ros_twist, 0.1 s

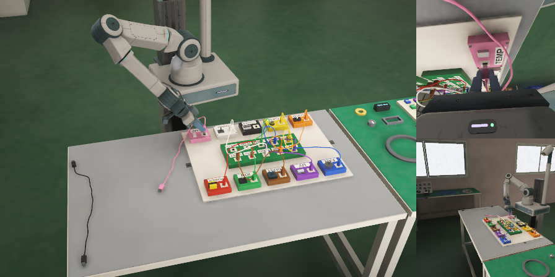R 312 -25 69, 10 61 -78, -99 15 0, 15. Base. Camera 1778 -586 1241, -73 29 -62, 38 93 0

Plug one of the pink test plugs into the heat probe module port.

twist: {linear: {x: 0.002, y: 0.000, z: -0.020}, angular: {x: 0.00, y: 0.00, z: 0.00}}
gripper: {position: 0.000}
cmd_vel: {linear: {x: 0.000, y: 0.000}, angular: {z: 0.00}}
